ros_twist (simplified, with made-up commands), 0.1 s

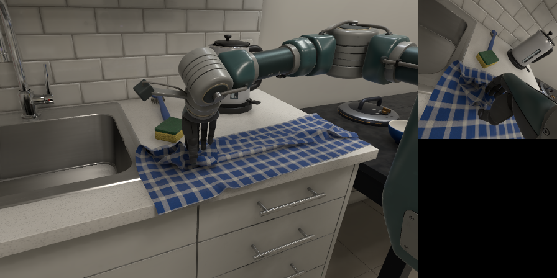R 492 170 41, -1 -1 -100, 95 -31 0, 40, tips 15 19 124, 21 74 125, 4 74 125, -13 75 121, -28 77 109. Camera -32 380 354, 81 -39 -44, -41 -91 3

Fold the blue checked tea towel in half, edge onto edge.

twist: {linear: {x: -0.005, y: -0.014, z: 0.104}, angular: {x: 0.00, y: 0.00, z: 0.00}}
gripper: {position: 0.041}
thumb: {thumb_x: 0.000, thumb_y: 0.000, thumb_z: 0.000}
index: {index_x: 0.000, index_y: 0.000, index_z: 0.000}
middle: {middle_x: 0.000, middle_y: 0.000, middle_z: 0.000}
ring: {ring_x: 0.000, ring_y: 0.000, ring_z: 0.000}
little: {little_x: 0.000, little_y: 0.000, little_z: 0.000}
